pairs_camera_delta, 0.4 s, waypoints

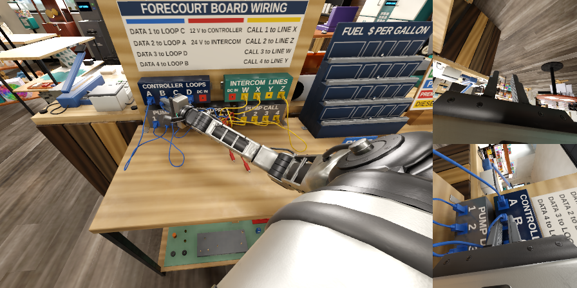R -202 -160 614, -76 -44 48, 0 -74 -68, 13. L -512 156 169, -41 22 88, -77 44 -47, 27. Base. Head -40 43. Camera 473, 0 -73 -68

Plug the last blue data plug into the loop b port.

R: position x=-2 y=-14 z=+15 rotation rx=+0.0 ry=+1.8 rz=+1.7 grip=-10 | L: position x=-2 y=-1 z=+4 rotation rx=-0.3 ry=+0.1 rz=-0.1 | base forward=+0 left=+0 turn_left=+0.0 | head pan=+0.1 tilt=+0.0
